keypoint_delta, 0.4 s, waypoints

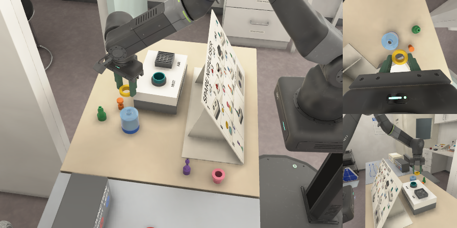R -129 800 784, 0 100 0, -81 0 59, 44. Base. Camera 1737, 1 76 65, 100 -1 0

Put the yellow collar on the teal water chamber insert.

R582487569497500503505500498 B500500500
